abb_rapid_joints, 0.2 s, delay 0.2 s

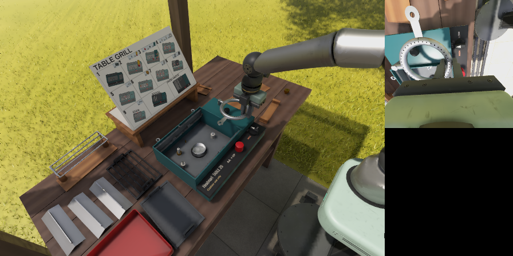R joints -39 24 -38 102 17 59 85, 524 72 177, 0 0 -100, -100 1 0, 17. Torso joints 469. Base. Camera 258 635 775, 48 -46 -75, -74 -67 -7
MoveAbsJ [-38.8,24.3,-38.5,102.4,17.2,59.4,84.5], vmax, fine, tool0;
g_MoveTo 17.0;
Set_torso [469.3];
Set_base [0.0,0.0,0.0];

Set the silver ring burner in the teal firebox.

MoveAbsJ [-45.6,32.8,-36.2,89.5,20.6,64.7,94.9], vmax, fine, tool0;
g_MoveTo 0.3;
Set_base [0.0,0.1,0.0];
